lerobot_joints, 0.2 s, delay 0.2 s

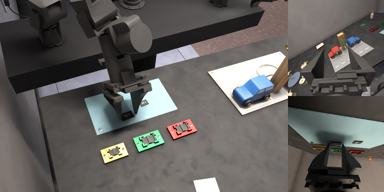R joints 26 2 151 -10 106 21, 351 -192 16, 64 1 -77, 0 100 1, 38. L joints -55 -51 171 16 20 120, 281 315 199, 91 -34 -25, -40 -88 -26, 75. Camera 680 -345 522, -55 33 -77, 44 89 6
{"right_j1.pos": 26.2, "right_j2.pos": 2.2, "right_j3.pos": 150.6, "right_j4.pos": -9.8, "right_j5.pos": 106.0, "right_j6.pos": 20.9, "right_grip.pos": 51, "left_j1.pos": -55.1, "left_j2.pos": -50.9, "left_j3.pos": 171.4, "left_j4.pos": 16.0, "left_j5.pos": 20.1, "left_j6.pos": 119.8, "left_grip.pos": 100}

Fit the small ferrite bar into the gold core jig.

{"right_j1.pos": 31.4, "right_j2.pos": -2.3, "right_j3.pos": 146.7, "right_j4.pos": -1.8, "right_j5.pos": 107.1, "right_j6.pos": 23.4, "right_grip.pos": 51, "left_j1.pos": -55.1, "left_j2.pos": -50.9, "left_j3.pos": 171.4, "left_j4.pos": 16.0, "left_j5.pos": 20.0, "left_j6.pos": 119.8, "left_grip.pos": 100}
